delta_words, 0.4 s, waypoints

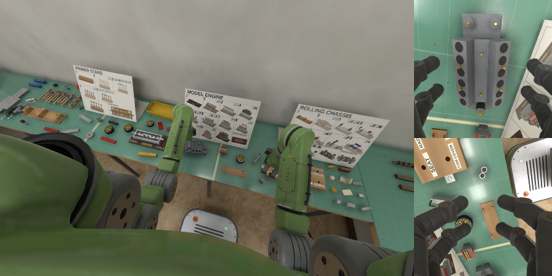R 278 649 240, 0 100 0, -51 0 -86, 32, tips 18 -24 146, 18 24 147, -18 23 147, -18 -23 147. L -105 752 429, -1 100 0, 11 0 99, 97, tips 18 57 147, 18 -57 147, -18 -57 147, -18 56 147. Base. Camera 839, 0 85 52, 100 0 0

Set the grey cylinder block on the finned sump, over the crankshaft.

R right 0 open 1t500500500i500500500m500500500r500500500 L right 15 down 19 near 4 open 1t500500500i500500500m500500500r500500500 B500500500
